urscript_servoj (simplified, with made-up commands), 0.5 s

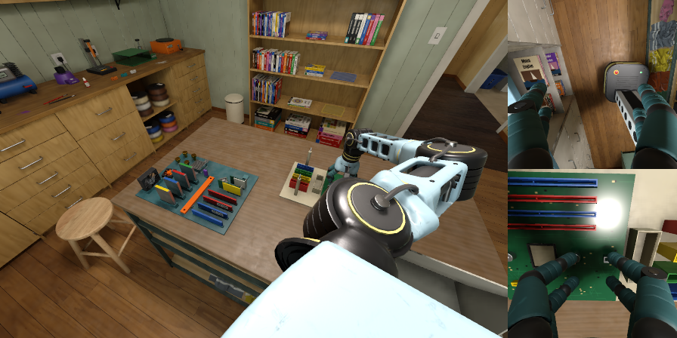R joints 100 121 -123 72 -88 66 120, 117 -710 64, 0 0 -100, 98 21 0, 37, tips 19 -27 131, 19 27 131, -19 27 131, -19 -27 131. L joints 99 104 -96 139 -90 93 -55, 299 357 232, 0 0 -100, 0 -100 0, 112, tips 19 66 131, 19 -66 131, -19 -66 131, -19 66 131. Torso joints 757. Base. Head -55 44. Camera 98 -68 661, 41 -59 -70, -82 -57 0
right: servoj([1.7533, 2.1129, -2.1408, 1.2508, -1.5327, 1.1488, 2.0917])
right: rq_move(170)
right: set_thumb([0.019, -0.027, 0.131])
right: set_index([0.019, 0.027, 0.131])
right: set_middle([-0.019, 0.027, 0.131])
right: set_ring([-0.019, -0.027, 0.131])
left: servoj([1.7204, 1.8098, -1.6795, 2.4223, -1.5692, 1.6192, -0.9567])
left: rq_move(0)
left: set_thumb([0.019, 0.066, 0.131])
left: set_index([0.019, -0.066, 0.131])
left: set_middle([-0.019, -0.066, 0.131])
left: set_ring([-0.019, 0.066, 0.131])
set_torso([0.757])
set_base([0.000, 0.000, 0.0000])
set_head([-0.9582, 0.7686])

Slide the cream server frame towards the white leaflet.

right: servoj([1.7947, 2.0882, -2.2445, 1.2151, -1.5093, 1.0840, 2.0842])
right: rq_move(169)
